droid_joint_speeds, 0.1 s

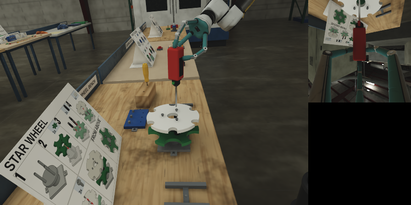R joints -12 104 -16 136 25 12 -12, 481 -149 337, 47 80 -37, -66 60 45, 44, tips 0 -29 201, 25 14 198, -23 14 197. Torso joints 475. Base. Camera 428 548 515, 18 -87 -45, -98 -16 -9

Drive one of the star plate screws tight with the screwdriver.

[0.05, -0.03, -0.07, 0.02, -0.02, -0.02, -0.02, 0.84, 0.000, 0.000, 0.000, 0.000, 0.000, 0.000, 0.000, 0.000, 0.000, 0.000, 0.000, 0.000, 0.00]
